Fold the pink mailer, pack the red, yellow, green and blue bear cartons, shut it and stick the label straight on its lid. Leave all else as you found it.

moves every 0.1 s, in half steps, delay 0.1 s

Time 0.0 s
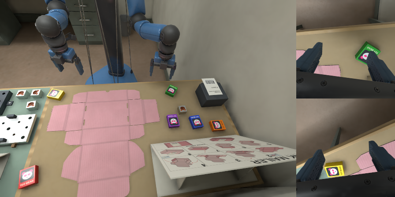C555 R413636377500600500599500487094e387597449 L528635379500600500599500487094e494602447

hold
R500496500 L500496500
R500484500e500486500 L500484500e500486500
R500470500e500468500 L500470500e500468500
R500458500e500458500 L500458500e500458500
R499450503e500458500 L499450503e502458499
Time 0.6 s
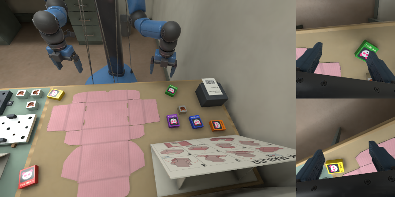C555 R413631376500600500599500487094e387594449 L528631379500600500599500487094e494598447

R501450502e502460499 L498450501e501460497
R500458500e500460500 L500458500e502460499
R500460500e500460500 L500458500e500460500
R500460500e500460500 L500460500e500460500
R500460500e500460500 L500462500e500460500
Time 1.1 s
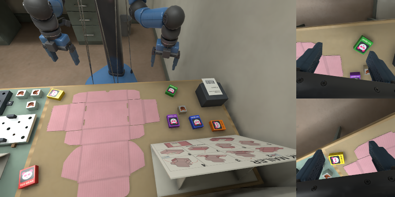C555 R413618377500600500599500487094e387582449 L528618379500600500599500487094e494587446

R498460501e500460500 L500462500e500460500
R498462501e500460500 L499460503e500460500
R500462500e500460500 L498460501e498460501
R501464502e501460502 L500464500e498460501
R501472502e499462503 L500472500e499462503
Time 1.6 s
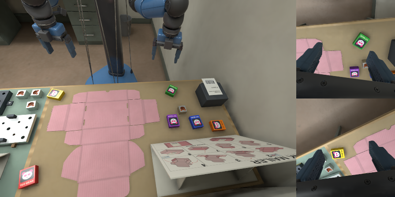C555 R413607377500600500599500487094e387571449 L528607379500600500599500487094e494576446

R500486500e499478503 L501486502e499478503
hold
L500500500
hold
hold
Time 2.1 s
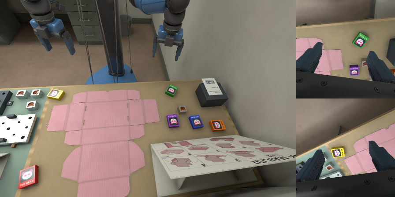C555 R413605377500600500599500487094e387566449 L528604379500600500599500487094e494570447

R472516528500500500460 L464512514500500500460
R446534553500500500460 L430528530500500500460
R434540565500500500460 L418532537500500500460
R432538566 L416530539500500500460
R436538564 L418532535500500500460
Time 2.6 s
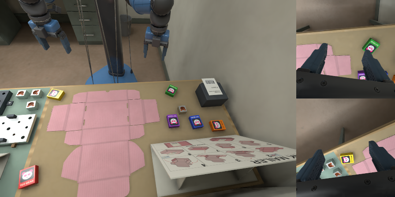C555 R402612388500600500599500487092e382571460 L514610385500600500599500487067e488573455

R439538562500500500460 L420534534500500500460
R441540561500500500460 L422536533498500501460
R438540560501500502460 L422534533499500503460
R436540561501500502460 L420532534
R437540563 L418534535
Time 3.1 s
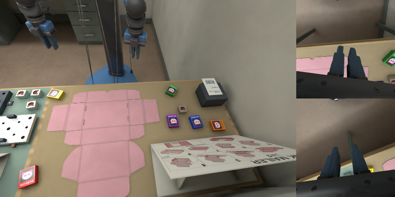C555 R384623405500600500599500487020e375575482 L491620394500600500599500487005e481575471

R437538563 L418534535
R442536558 L420534534
R465522535 L420534534
L425532531
L455520518
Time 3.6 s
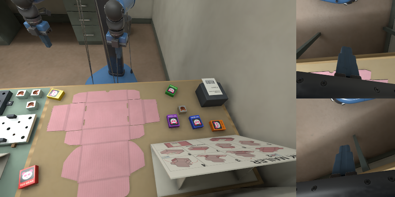C555 R371631419500600500599500487000e375574498 L468630405500600500599500487000e483574482

hold
hold
L500498500500500500500
L500498500
hold
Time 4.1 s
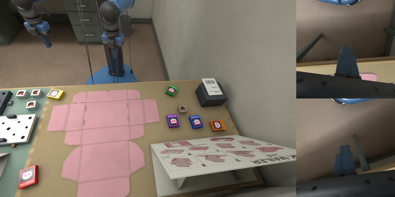C555 R371631418500600500599500487000e375574498 L465631406500600500599500487000e484574484

B503501502
R500500500 B508503505
B515505509
R502500496500500500500 B520506513
R501502495 B525508517
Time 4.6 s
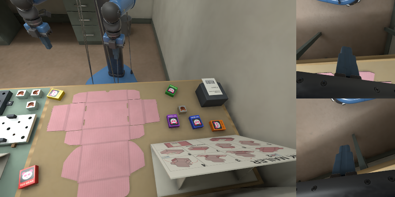C555 R374631413500600500599500489000e375574494 L467631403500600500599500489000e485574481

B530510519
B533511521
B536512523
B537513525
B539514526
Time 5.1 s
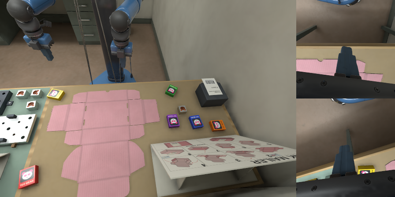C555 R385631390500600500600500497000e379574472 L479631387500600500600500497000e489574468

B539513525
B538513525
B536512524
B534512522
B531510520
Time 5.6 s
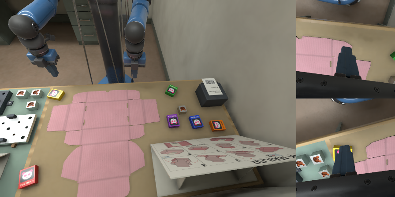C555 R401631364500600500600500507000e387574445 L495631370500600500600500507000e497574452

B527509518
B522507515
B517506511
B511504508
B506502504
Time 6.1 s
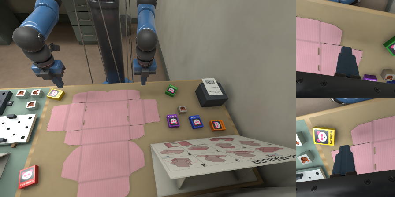C555 R411632349500600500599500512000e394574428 L505631360500600500599500512000e503574441

hold
hold
hold
hold
hold
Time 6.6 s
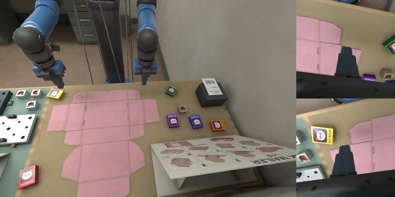C555 R412631349500600500599500513000e395574427 L505631361500600500599500513000e504574440

R502508499 L502508499
R501542497 L500544500
R501580497 L498580501
R501596497 L497596499
R501592497 L497594499
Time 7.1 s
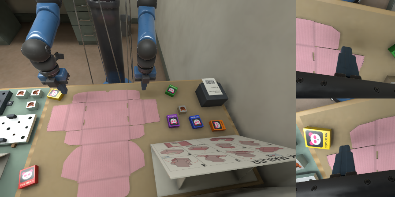C555 R412644348500600500599500513000e395574425 L506644360500600500599500513000e504574440

R501566497 L498566501
R500536500 L500536500
R499514503 L500516500
hold
hold
